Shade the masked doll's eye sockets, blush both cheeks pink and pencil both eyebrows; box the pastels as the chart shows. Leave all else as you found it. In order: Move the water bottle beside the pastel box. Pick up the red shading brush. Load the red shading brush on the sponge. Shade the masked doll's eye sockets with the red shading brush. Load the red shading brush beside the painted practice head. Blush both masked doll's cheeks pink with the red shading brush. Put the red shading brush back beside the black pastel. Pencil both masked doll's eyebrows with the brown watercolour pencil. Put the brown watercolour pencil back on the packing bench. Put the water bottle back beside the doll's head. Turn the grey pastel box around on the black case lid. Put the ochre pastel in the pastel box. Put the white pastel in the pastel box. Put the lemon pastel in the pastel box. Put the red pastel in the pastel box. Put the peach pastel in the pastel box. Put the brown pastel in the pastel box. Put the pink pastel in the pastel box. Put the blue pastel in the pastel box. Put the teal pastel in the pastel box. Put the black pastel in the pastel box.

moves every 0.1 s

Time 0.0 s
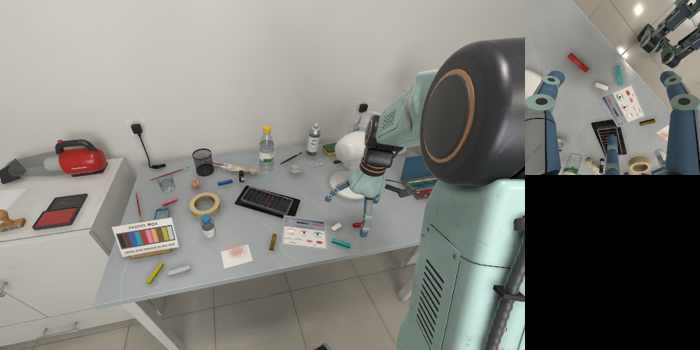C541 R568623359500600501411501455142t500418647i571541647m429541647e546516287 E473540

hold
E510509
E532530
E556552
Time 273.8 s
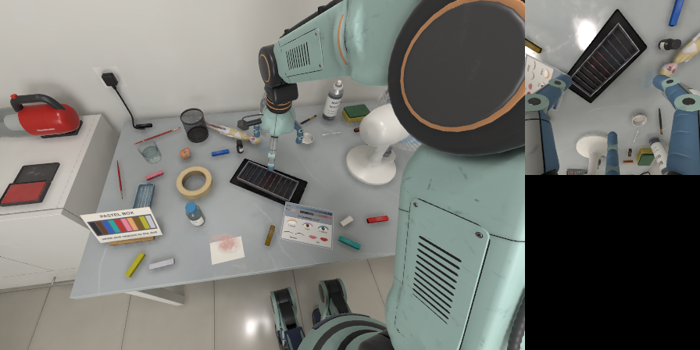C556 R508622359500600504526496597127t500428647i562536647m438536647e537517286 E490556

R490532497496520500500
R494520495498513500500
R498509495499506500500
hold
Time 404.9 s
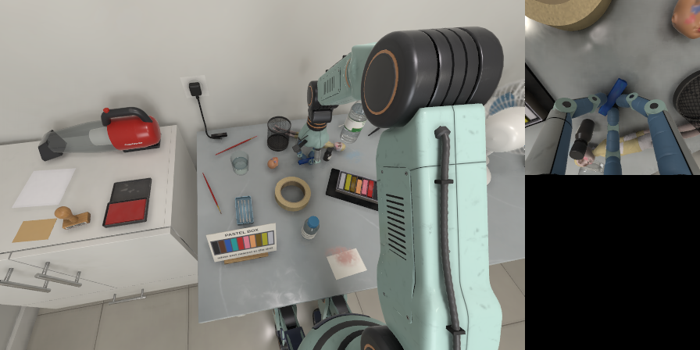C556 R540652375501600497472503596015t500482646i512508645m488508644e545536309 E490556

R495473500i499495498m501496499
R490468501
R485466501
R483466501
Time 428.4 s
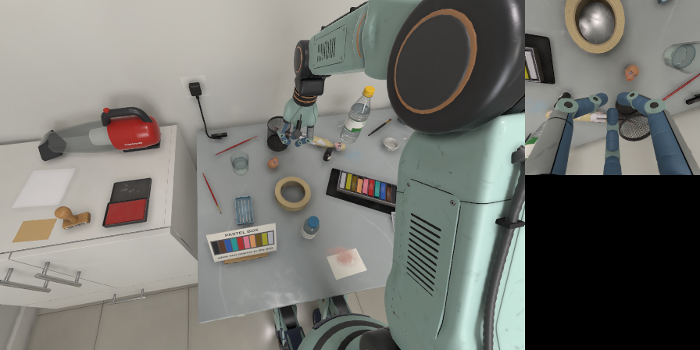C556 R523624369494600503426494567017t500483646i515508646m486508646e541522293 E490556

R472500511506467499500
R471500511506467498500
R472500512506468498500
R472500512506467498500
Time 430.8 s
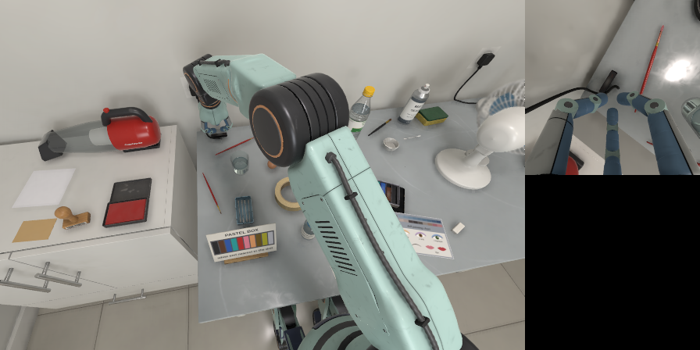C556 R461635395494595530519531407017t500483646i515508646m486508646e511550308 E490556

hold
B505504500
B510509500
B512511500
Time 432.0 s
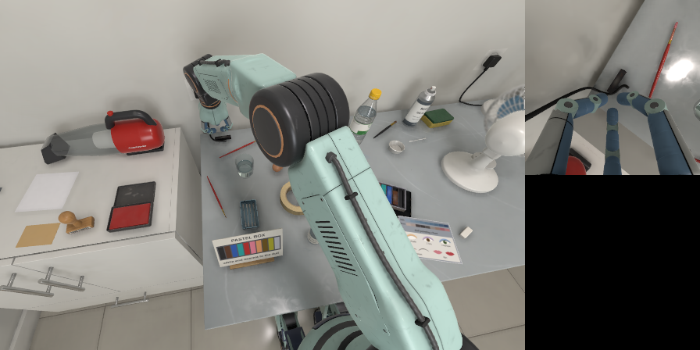C556 R461636396494595530519531407017t500483646i515508646m486508646e511550308 E490556

R506518513499501500500
R507524517499502500500
R507526516499502500500
R504524510
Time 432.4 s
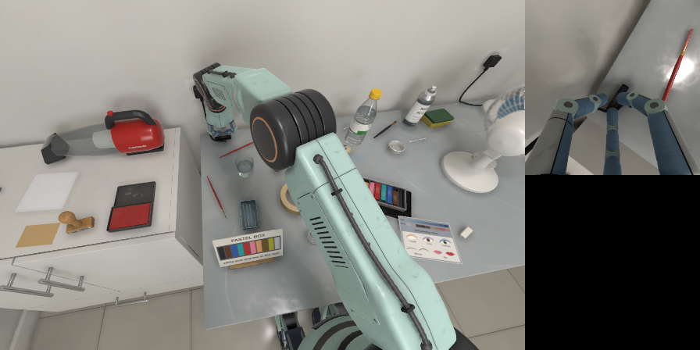C556 R464646402495596529517529406017t500483646i515508646m486508646e510559313 E490556

R502519505
R501509502
R500503500
hold
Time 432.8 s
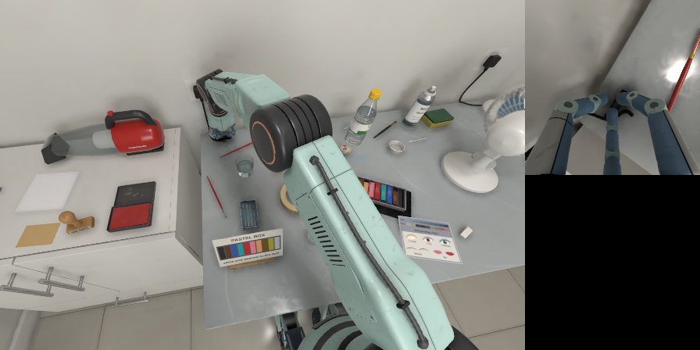C556 R464649403494596529517530406016t500483646i514507646m486507646e510563314 E490556

Ri500501501
R501501500i500502501
R505501501m499501501
R510501502
R513501502m499502501
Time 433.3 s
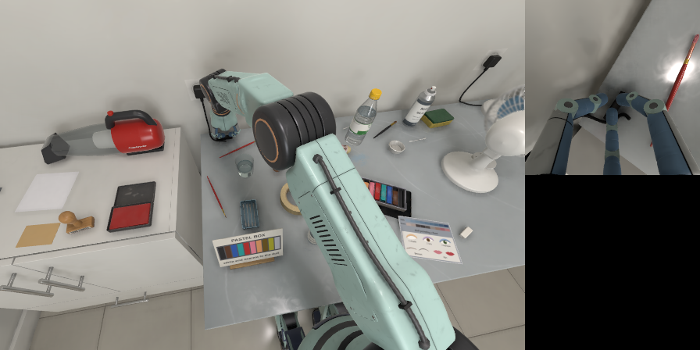C556 R467649403494596529517530406016t500483646i513508646m485507646e511562314 E490556

R514501502i502502501
R513502502m500502501
R513502502
R513502500i502502501
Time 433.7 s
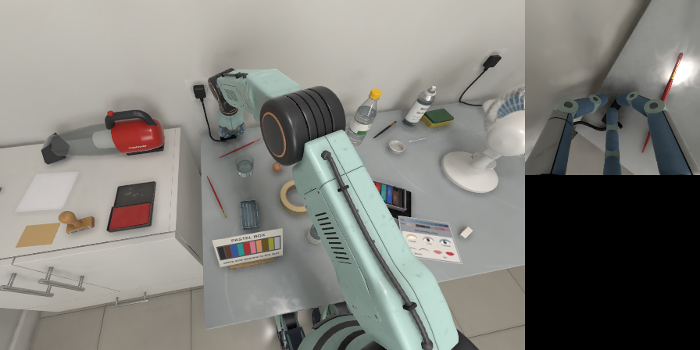C556 R472649404494595529517530406016t500483646i513508646m486507646e514559315 E490556

R513502497i503502501
R512502494i502501500m499503501
R511502493i500499499
R510503492
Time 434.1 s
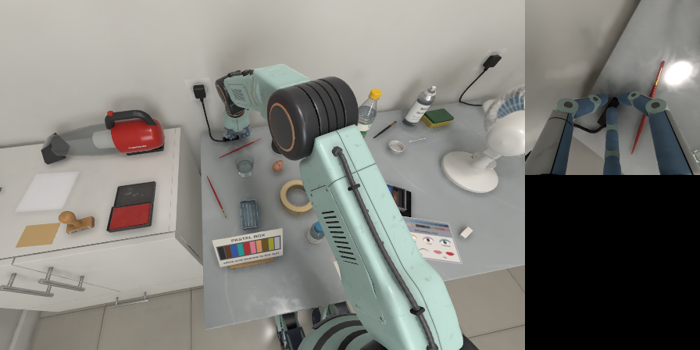C556 R477650402494595529517530406017t500483646i515509646m487507646e517555314 E490556

R509503493i499499500m498504502
R506503495m497505502
hold
hold
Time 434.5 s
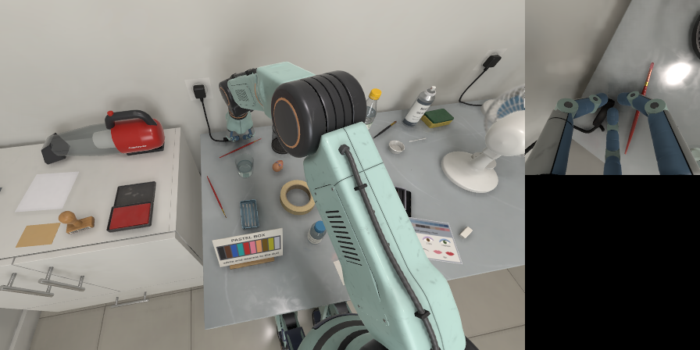C556 R479650400494595529517530406017t500483646i515508647m486509646e518552313 E490556

Rm497504502
hold
hold
R500501500
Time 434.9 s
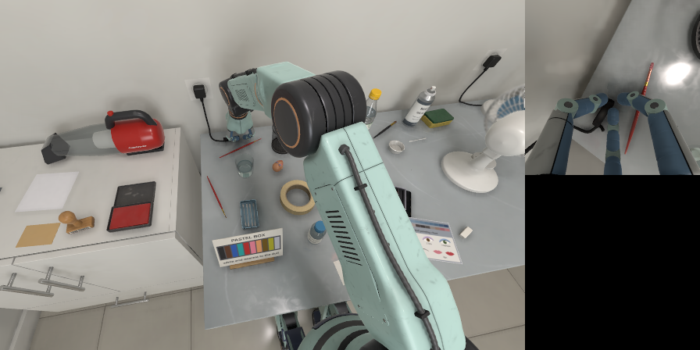C556 R479650400494596529517530406017t500483646i514508647m486509646e518552313 E490556

R499495500
R496490501499500499500m496502502
R491491501m499499500
R487495502m501497499
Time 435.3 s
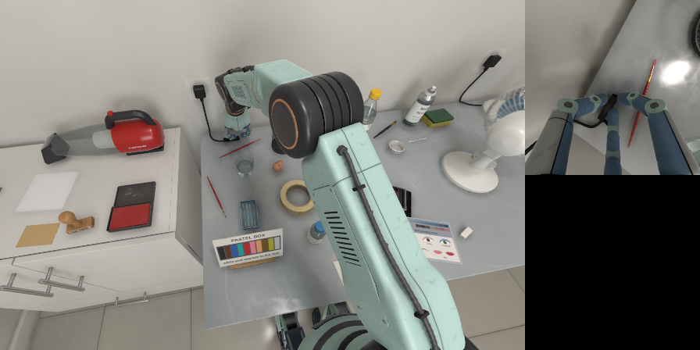C556 R477647400495596528517529406020t500483646i514508647m483511648e517552312 E490556

R486498502m502497499
R488500502m502498499
R493501501
R497500501
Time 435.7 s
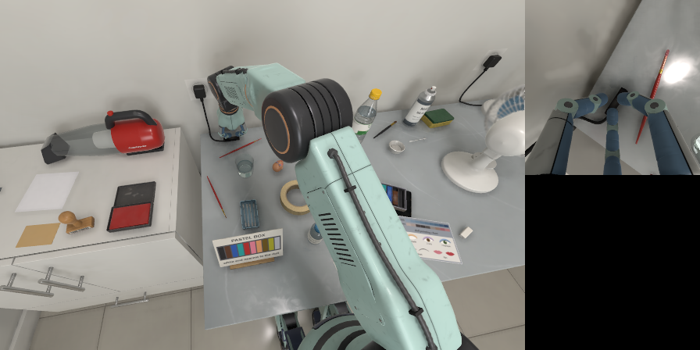C556 R472647401495596528517529406018t500483646i514508647m485508647e515555313 E490556

hold
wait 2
R500504500
R501508500
R501509501
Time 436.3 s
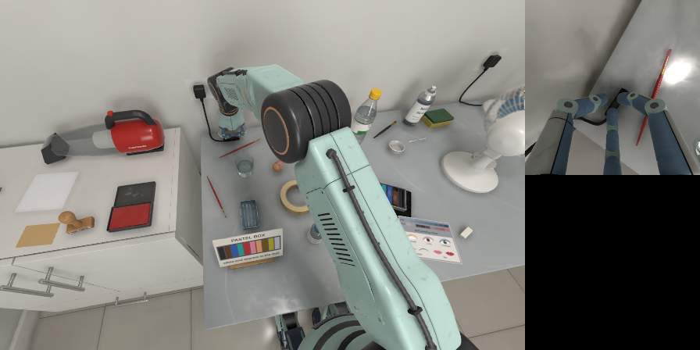C556 R472648401495596528517529406017t500483646i514508647m485508647e515556313 E490556

R500507501
R500504500
R500504500
hold
hold
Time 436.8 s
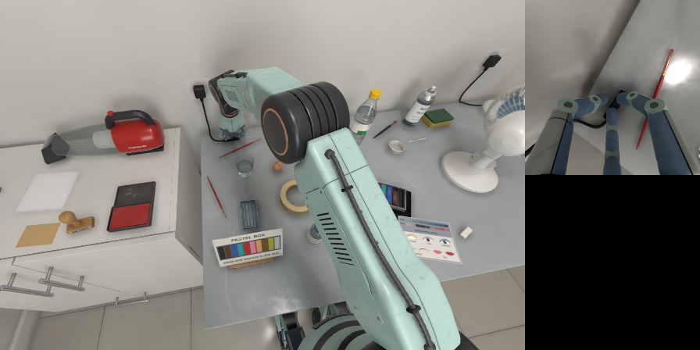C556 R472650401495596528517529406016t500483646i514507646m486507646e514557314 E490556

R501503501m499502501
R504502501i500502501
R508502501
R509503501i501502501
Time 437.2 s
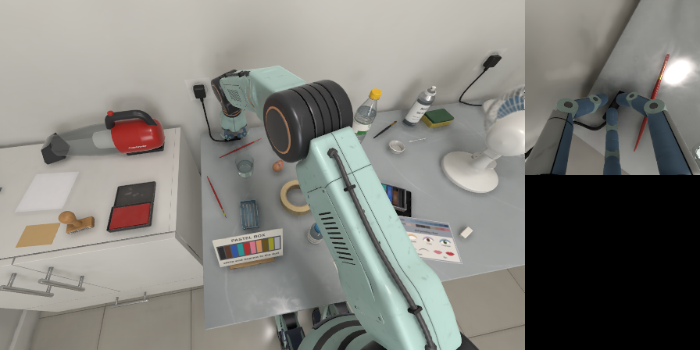C556 R475649402495596528517529406016t500483646i513508646m486507646e515556314 E490556

R509504501
R509504499i503501501m499503501
R510504497i503502502m499503502
R509504496
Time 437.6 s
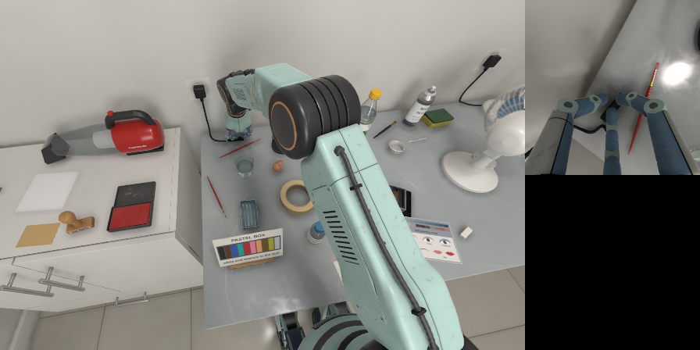C556 R478650401495596528517529406015t500483646i513507646m486507646e517554313 E490556

R507504496i504503502m498504502
R504505497i504503502
Rm498505502
Rm497505502
Ri505504503m497506503
R500502499t500493500i512509502m490510502
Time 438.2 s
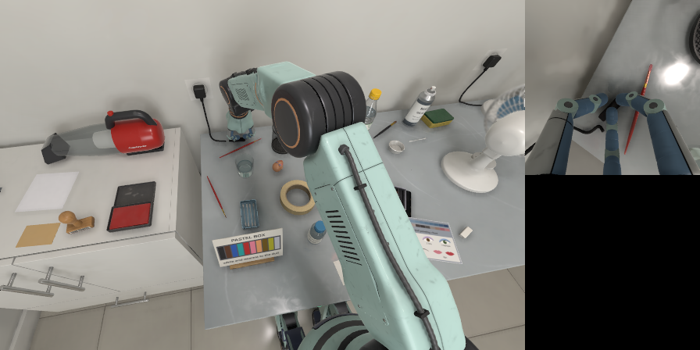C556 R480650400495596529517529406015t500483646i513507646m487507646e518552313 E490556

R498494498498501500500i514510502m488511502
R495487497494503499500i514509502m488511502
R491487497487507498500i504502500m494504500
R489493496483509498500i497497499m501497499
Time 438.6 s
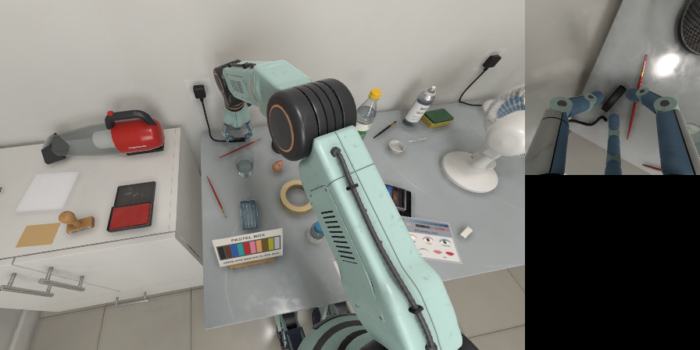C556 R477645399498599516511516402039t500476646i526515648m476517647e517556314 E490556

R490498496485508498500i495496499m503495499
R493499497490505499500m503496499
R497499498
R500500499499501500500
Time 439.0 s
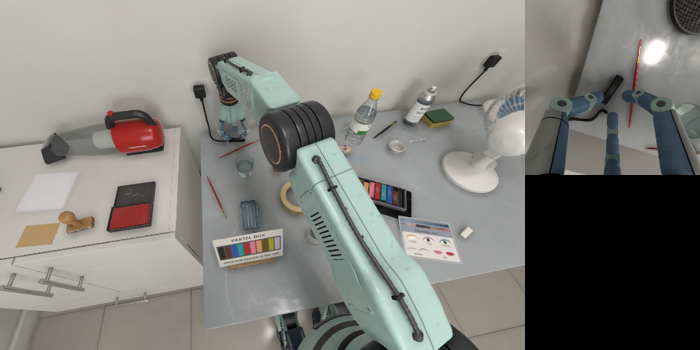C556 R475645397500600504505504400033t500476646i522512647m478512646e513568318 E490556

Ri499500500
hold
hold
R499509500500501500500
R499518500
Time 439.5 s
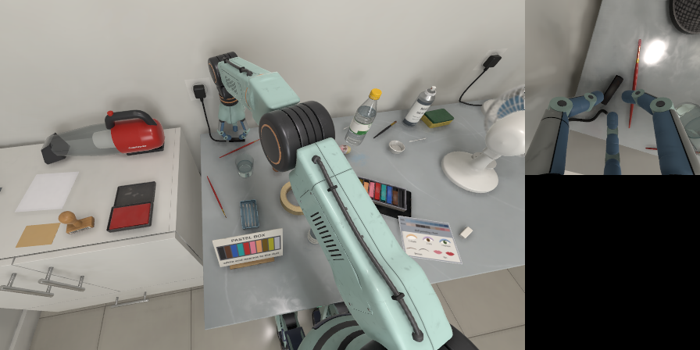C556 R475646397500600504504504400032t500476646i521512647m479512646e513569318 E490556

R499521500500501500500
R500516500
R500509500
hold
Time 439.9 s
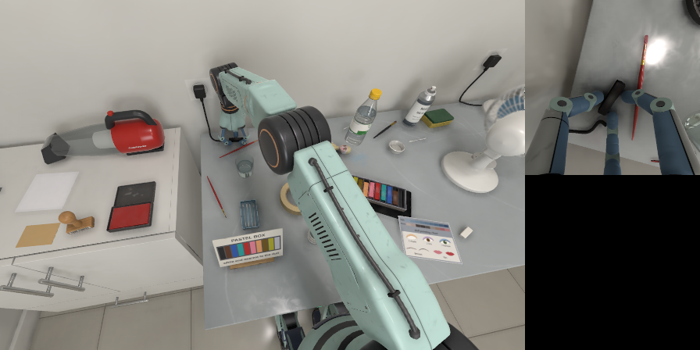C556 R474653397500600504503504400032t500476646i520512646m479512646e513572319 E490556

Rm501500500
hold
Rt500504500i496498500m504498500
hold
Rt500504500i496497500
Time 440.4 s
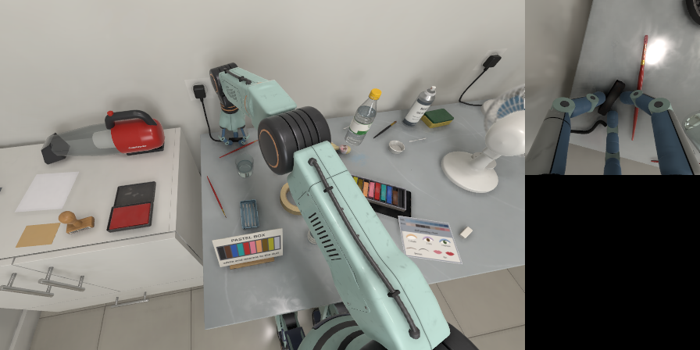C556 R474653397500600504503504400025t500480646i518510646m482511646e513572319 E490556

Rt500504500i496498500m503498500
Ri497498500m503498500
Rt500499500i500499500m499500500
Rt500503498i496498498m503498498
Rt500506497i493496496m507496497
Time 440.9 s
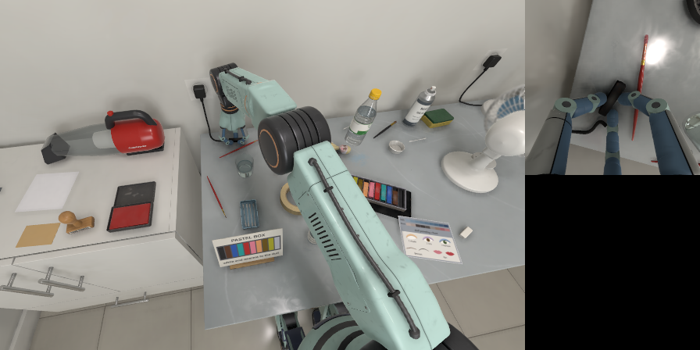C556 R474653397500600504503504400020t500482646i514509645m484509645e513572319 E490556

hold
Ri496496498
Ri498496499m502497499
Rm500497499
